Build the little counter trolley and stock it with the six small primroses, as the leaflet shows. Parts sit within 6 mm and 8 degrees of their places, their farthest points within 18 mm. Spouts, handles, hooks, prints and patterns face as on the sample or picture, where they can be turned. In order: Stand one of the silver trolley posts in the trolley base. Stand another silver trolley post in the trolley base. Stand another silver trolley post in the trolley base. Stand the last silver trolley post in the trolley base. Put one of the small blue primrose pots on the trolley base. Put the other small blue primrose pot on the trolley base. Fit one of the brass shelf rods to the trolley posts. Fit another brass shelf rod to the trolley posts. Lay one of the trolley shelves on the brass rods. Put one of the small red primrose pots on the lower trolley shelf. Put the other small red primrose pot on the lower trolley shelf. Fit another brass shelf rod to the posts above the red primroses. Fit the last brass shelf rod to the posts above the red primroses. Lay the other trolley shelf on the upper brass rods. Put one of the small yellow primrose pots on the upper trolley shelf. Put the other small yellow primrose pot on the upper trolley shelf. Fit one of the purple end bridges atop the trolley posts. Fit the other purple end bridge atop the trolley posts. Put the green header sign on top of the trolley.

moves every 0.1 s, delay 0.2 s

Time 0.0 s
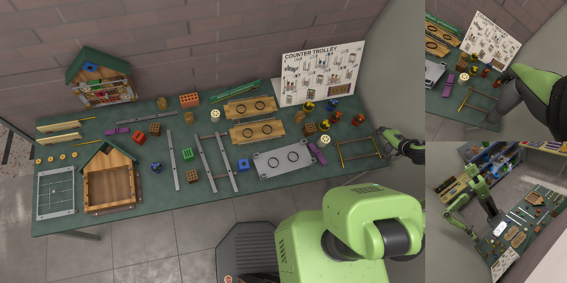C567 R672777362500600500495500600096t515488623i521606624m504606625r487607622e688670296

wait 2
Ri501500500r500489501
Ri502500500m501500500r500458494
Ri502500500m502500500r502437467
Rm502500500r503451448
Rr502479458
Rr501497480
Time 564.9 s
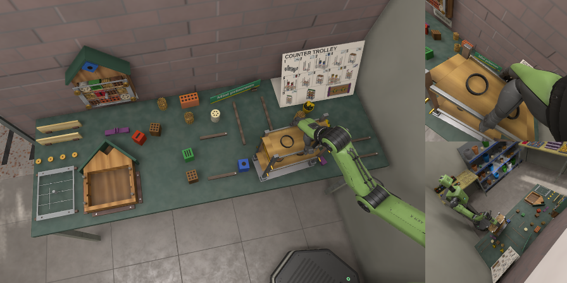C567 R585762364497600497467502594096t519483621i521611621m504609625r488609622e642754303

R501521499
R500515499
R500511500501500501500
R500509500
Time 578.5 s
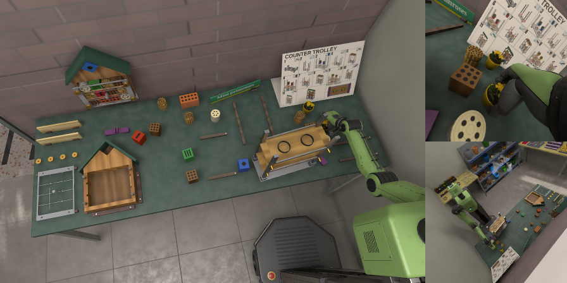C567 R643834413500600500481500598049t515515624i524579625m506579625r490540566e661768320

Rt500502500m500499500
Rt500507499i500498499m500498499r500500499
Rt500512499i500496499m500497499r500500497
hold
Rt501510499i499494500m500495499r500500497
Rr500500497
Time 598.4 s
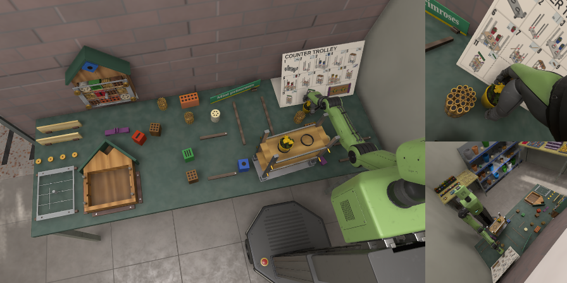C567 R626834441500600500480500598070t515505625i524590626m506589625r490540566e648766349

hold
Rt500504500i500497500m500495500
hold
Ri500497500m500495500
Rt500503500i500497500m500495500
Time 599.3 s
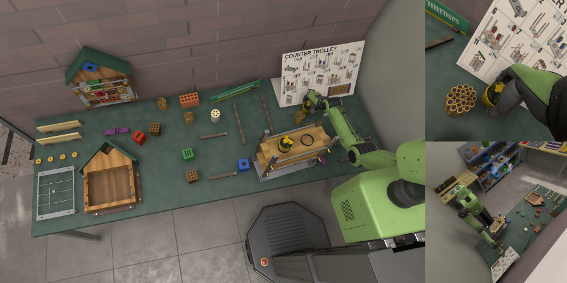C567 R626834441500600500480500598057t515510625i523584626m506581625r490540566e648766349

Rt500504500i500496500m500495500
Rt500504500i500495500m500495500
Rt500499500i500495500m500501500
Ri500494500m500501500
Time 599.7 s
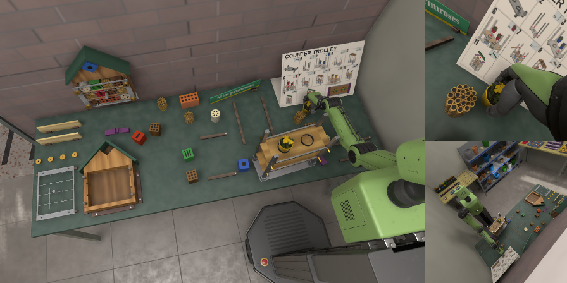C567 R626834441500600500480500598049t515514625i523579626m506576625r490540566e648766349

Ri500494500
Rt500503500i500499500m500498500
Rt500509499i500498499m500496499r500501499
Rt501513499i500497499m500495499r500500497
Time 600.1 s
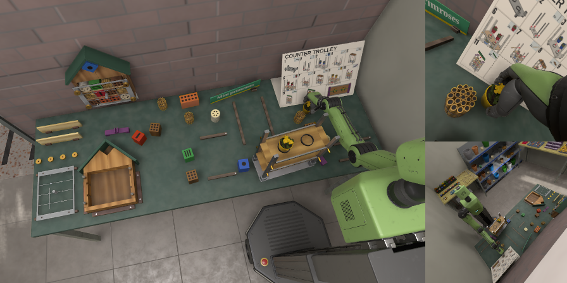C567 R626834441500600500480500598047t515512625i524574626m506575625r490540566e648766349

Ri499495499r500500497
Rt501511499i499493499m500494499r500500497
Rr500500497
hold
Rr500501497
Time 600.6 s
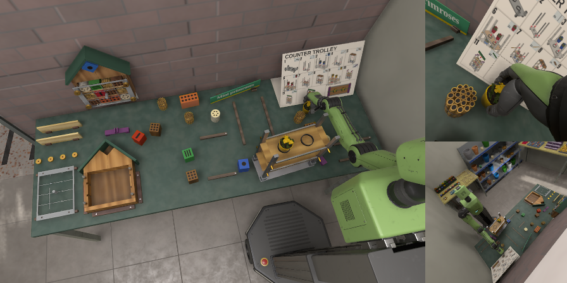C567 R626834441500600500480500598045t515514625i524574626m506574625r490540562e648766349

Rr500498499
hold
hold
Rr500499500
Rr500499501
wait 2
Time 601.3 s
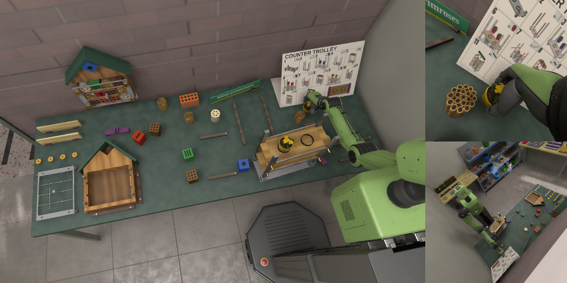C567 R626834441500600500480500598045t516514625i524574626m506574625r490537560e648766349

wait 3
R500495500
R500490500
R500485500
R500481500
R500475500
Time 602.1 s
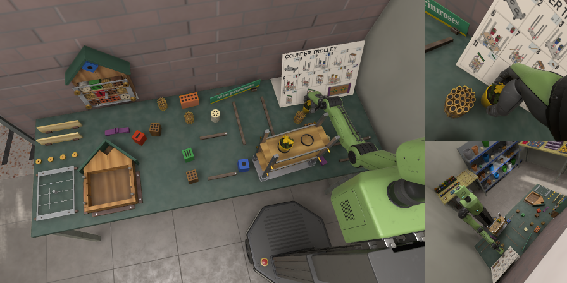C567 R626831441500600500480500598045t516514625i524574626m506574625r490537560e648767348

R499471500
R499470500
R499473499
R500480500
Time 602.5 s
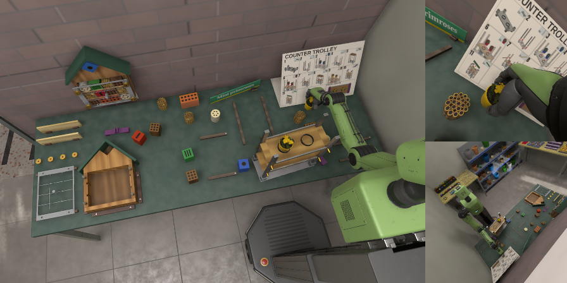C567 R626820441500600500480500598045t516514625i524574626m506574625r490537560e648767346

R500487500
hold
R500498500
hold
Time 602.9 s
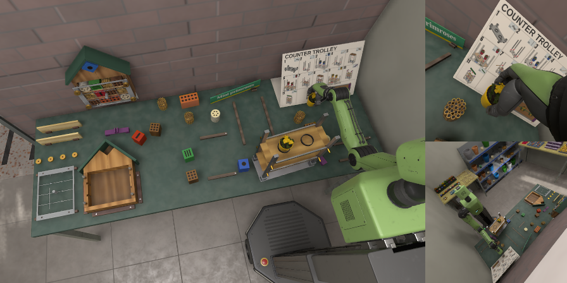C567 R626813441500600500480500598045t516514625i524574626m506574625r490537560e648768346

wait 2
R499495501500501501500
R499488503
R499477506500502501500
R500468508499502501500
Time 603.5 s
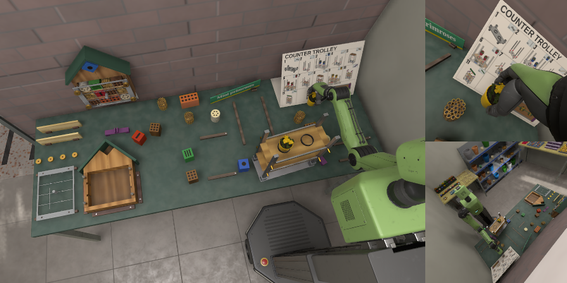C567 R626812441500600500481500598045t516514625i524574626m506574625r490537560e648767346

R500458509499503501500
R500451509499504502500
R501448507499504502500
R502447505499504502500
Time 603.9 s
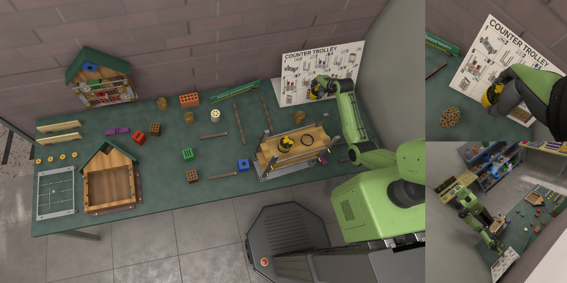C567 R626796444498600499485501599045t516514625i524574626m506574625r490537560e648763352

R502448503500503502500
R503447502500503502500
R504448499500504502500
R504447497501504502500
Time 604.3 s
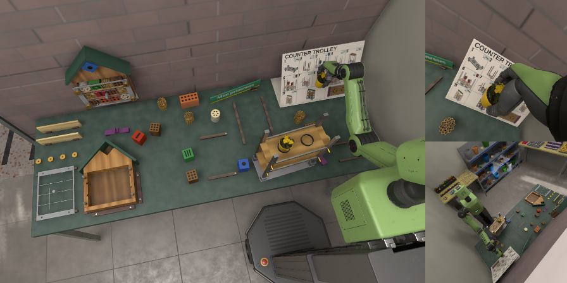C567 R627774446495600499490500600045t516514625i524574626m506574625r490537560e647757360

R504448495501504502500
R505448494502504502500
R505450492502504502500
R505453491502503502500
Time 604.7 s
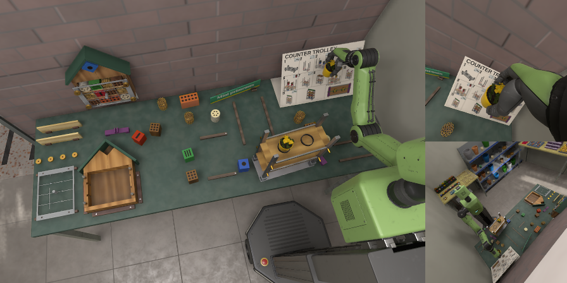C567 R629751445491600501497499600045t516514625i524574626m506574625r490537560e647750367

R504461491502503502500
R504469492502502502500
R503479494502501501500
R502487497
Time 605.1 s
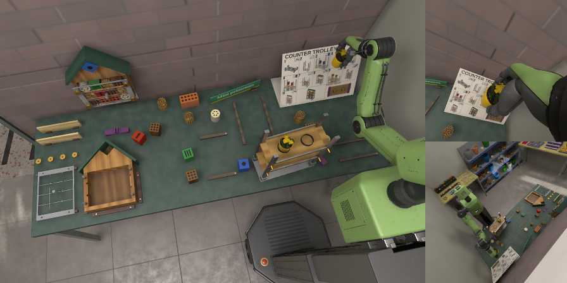C567 R630734442489599505501496600045t516514625i524574626m506574625r490537560e647744371

R501495499500501500500
hold
R499500500500500500500
hold
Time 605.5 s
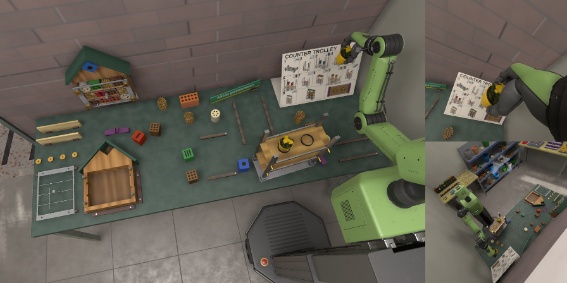C567 R631728440488599507503494600045t516514625i524574626m506574625r490537560e648742373

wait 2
B500500502
B500500505
B500500507
B498500506
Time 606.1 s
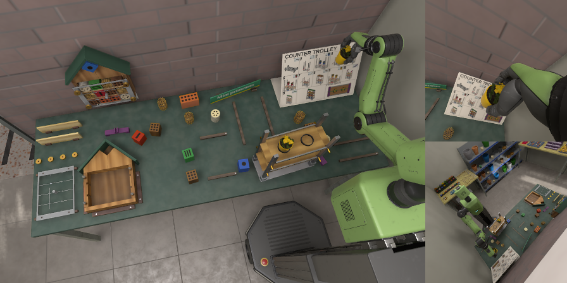C567 R630728440488599507502494600045t516514625i524574626m506574625r490537560e647742373

B491500507
B479500511
B466499518
B454499525
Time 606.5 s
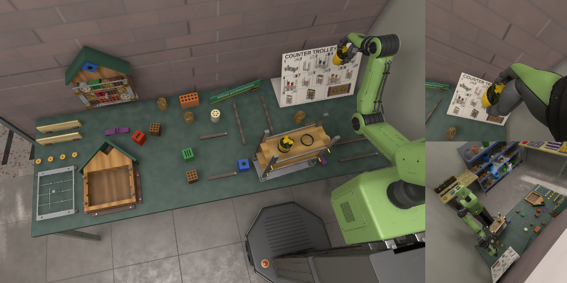C567 R627729438488599506500494600045t516514625i524574626m506574625r490537560e645742370

B445499530
R500498497 B439498533
B437498535
B438498534
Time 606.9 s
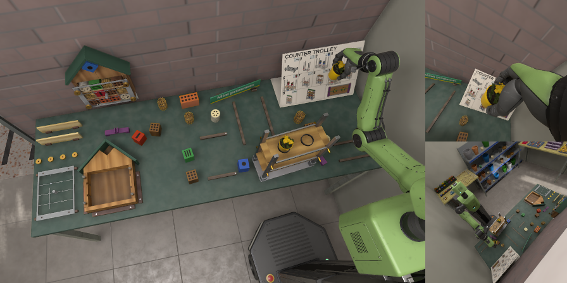C567 R618728415487599505491494599045t516514625i524574626m506574625r490537560e643742350

B441498532
B447499529
B456499523
B467499518
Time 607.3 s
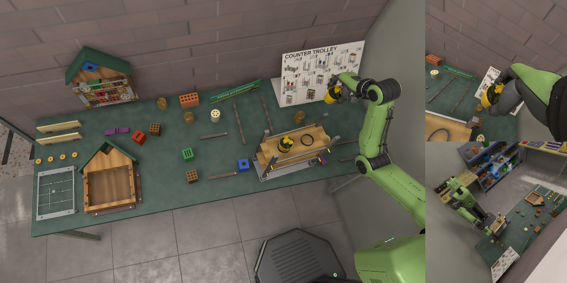C567 R611728389487599504481493598045t516514625i524574626m506574625r490537560e642742327

R500502503 B481500511
R499502504
hold
hold
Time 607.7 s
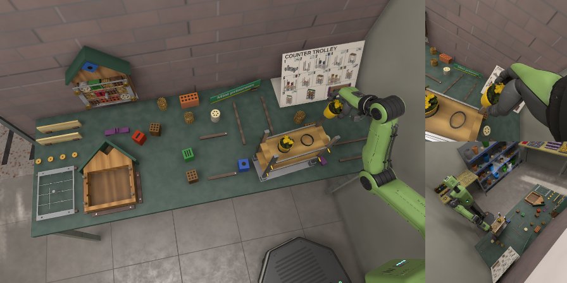C567 R610728379487599504478493597045t516514625i524574626m506574625r490537560e642742319

hold
R500498497
hold
hold
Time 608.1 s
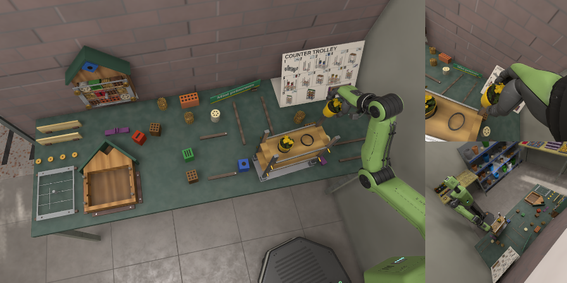C567 R610728380487599503478494597045t516514625i524574626m506574625r490537560e642742319

hold
R496502501500499500500
R492505499501497500500
R484512496502493500500
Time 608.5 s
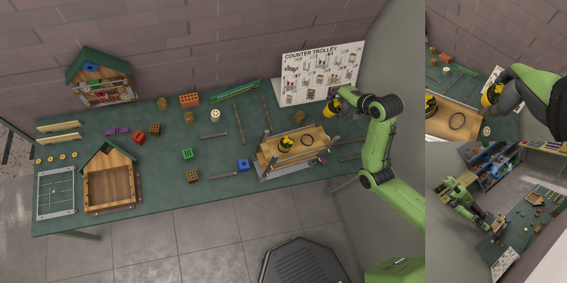C567 R610728381487599503478494597045t516514625i524574626m506574625r490537560e642742319

R478520494503490500500
R476529490503488498500
R478536485502486496500
R485539482500486494500
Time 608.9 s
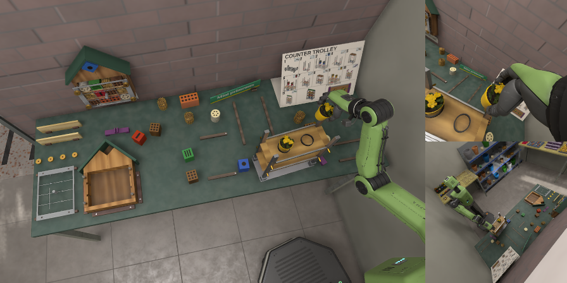C567 R601737378488599505465491593045t516514625i524574626m506574625r490537560e638747313

R492538482499487493500
R497532484498489493500
R500524486497492494500
R501516490498495496500
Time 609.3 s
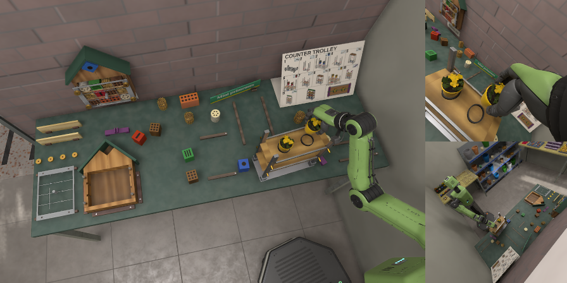C567 R597752371496600503447496585045t516514625i524574626m506574625r490537560e636755304

R502509494499497497500
R501504497
R500501499
R500500500500500500500
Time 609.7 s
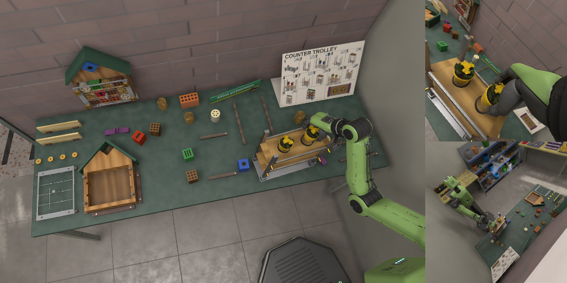C567 R598757368501600500442500582045t516514625i524574626m506574625r490537560e637757302

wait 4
R500504500
R500509501
R500513501
R500515501
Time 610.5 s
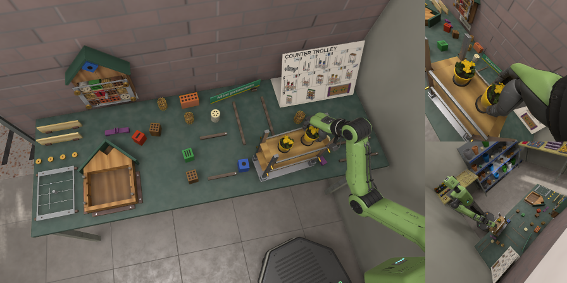C567 R598759368501600500442500582045t516514625i524574626m506574625r490537560e637758301

R500513501
R500510500
R500507500
R500506500
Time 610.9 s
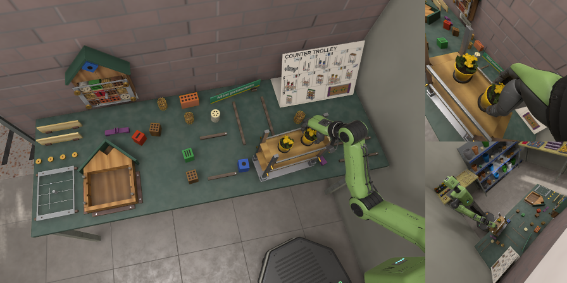C567 R598765369501600500442500582045t516514625i524574626m506574625r490537560e638760299

hold
hold
hold
Rt498490500i500505501m500504501r500499501
Rm501505501
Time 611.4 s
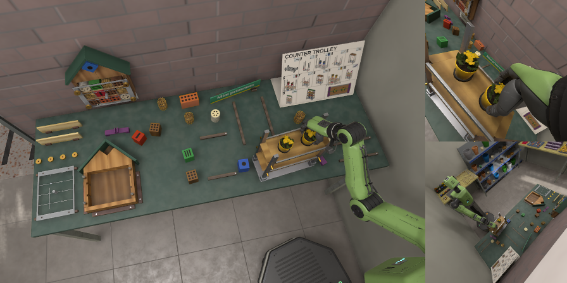C567 R598766369501600500442500582045t516514625i524574626m506574625r490537560e639761298

Rt498490499i499505500
Rt498493499i499504500m500503500r500499500
Rt499498500i498504500m498503500
Rt500501500i499504500m498503499r500499500
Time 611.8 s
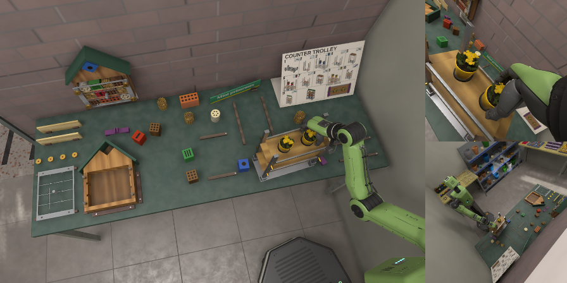C567 R598766369501600500442500582061t513503624i523580626m507579626r490536561e639761298

Ri499503499m498503499
Ri499503500m499503500
Ri499504500m499504500
Ri500504500m500504500
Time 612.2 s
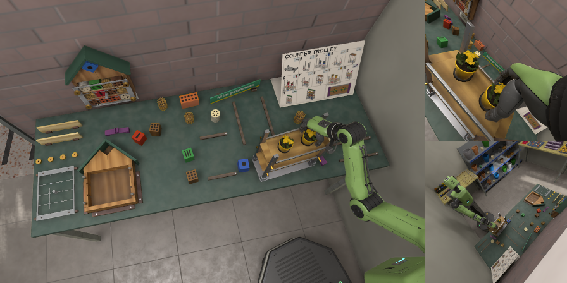C567 R598766369501600500442500582064t513504624i521584626m504583626r490535561e639761298

hold
Rm500503499
hold
R500495499m500501500
R500490499
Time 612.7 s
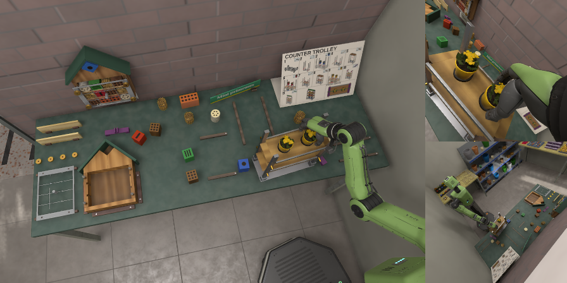C567 R598766369501600500442500582068t513505624i521588626m504588625r490535561e639761298

R500484500
R500479500
R500472500
R502468499
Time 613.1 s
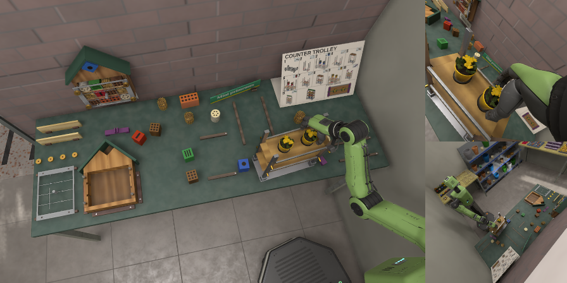C567 R598761369501600500442500582069t513504624i521588626m504588625r490535561e638759300

R510468492504501502500
R519473484508503504500
R525482476510504506500
R527488472511503506500
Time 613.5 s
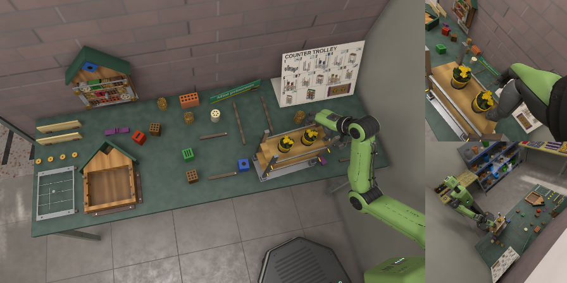C567 R602747366498600506444494583069t513504624i521588626m504588625r490535561e637757303

R524492470512502506500
R520494471511501506500
R515496474509501505500
R511497479507500504500
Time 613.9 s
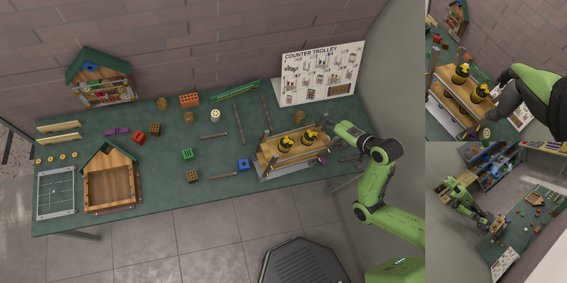C567 R611743354490597524449474582069t513504624i521588626m504588625r490535561e643766293

R507498486505500502500
R504499492503500501500
R501500496501500501500
hold
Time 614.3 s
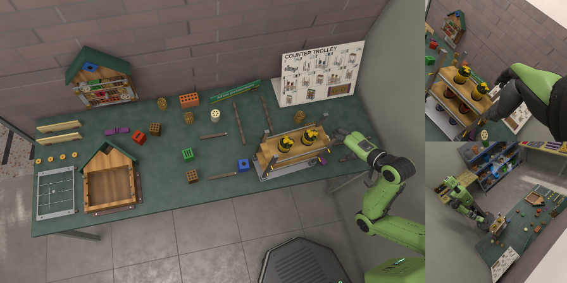C567 R615741347486594532450465579069t513504624i521588626m504588625r490535561e646770286

hold
hold
B498500496
B494500486
B487500472
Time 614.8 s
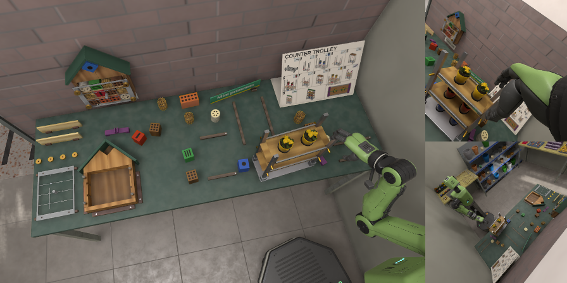C567 R615742347485594532450465579069t513504624i521588626m504588625r490535561e646770285

R502499499 B479501458
R503498498 B473501447
B469502439
R501499498500500500500 B466502432
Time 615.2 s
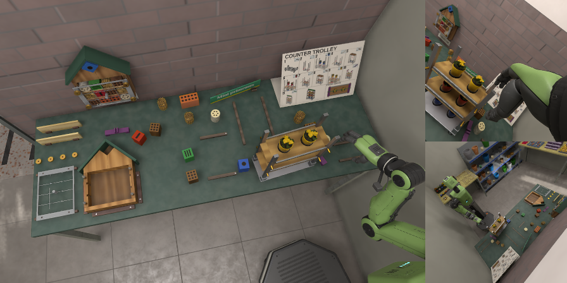C567 R630742343489594533459465584069t513504624i521588626m504588625r490535561e657770276

B465502428
B465502429
B466502430
B469502436
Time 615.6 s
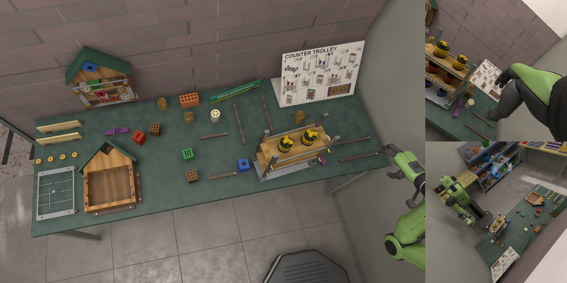C567 R661741327496594535477465591069t513504624i521588626m504588625r490535561e673770257

B474501445
B479501458
B486501471
R499501503 B493500485
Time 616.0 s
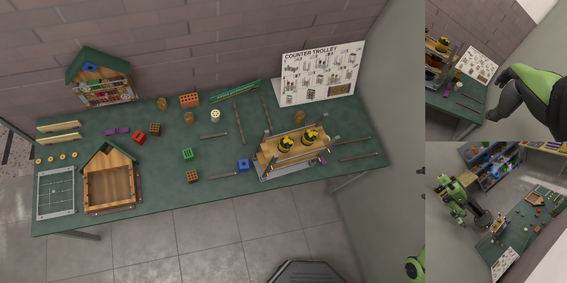C567 R684741309502594535493465593069t513504624i521588626m504588625r490535561e683770239

R499501503 B503500495
B515500499
B529500498
B541500497
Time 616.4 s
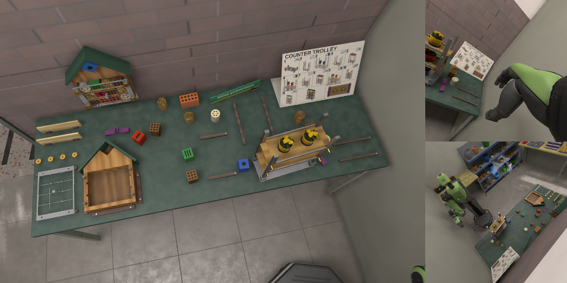C567 R688741306503594535497465594069t513504624i521588626m504588625r490535561e684770239

B550500496
B558500497
B562500497
B563500498
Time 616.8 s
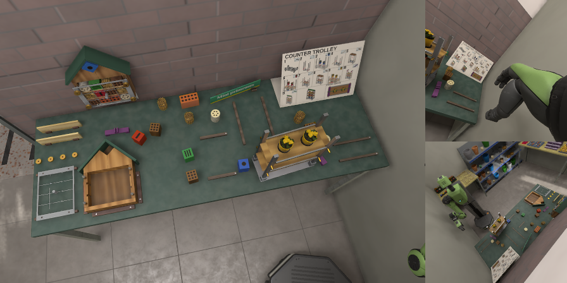C567 R689741322503594535497465594069t513504624i521588626m504588625r490535561e685770253

B561500499
B557500499
B550500499
B540500500
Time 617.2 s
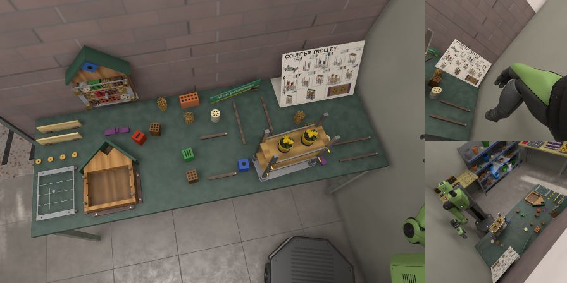C567 R692742352504594535497465594069t513504624i521588626m504588625r490535561e689770286

B527500500
B514500500
B504500505
B499500517
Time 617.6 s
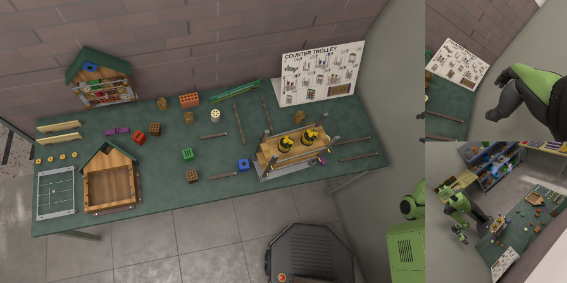C567 R694742367504594534497466594069t513504624i521588626m504588625r490535561e690770297

R499499498 B499500533
R498500501 B500500548
B500500560
B500500568
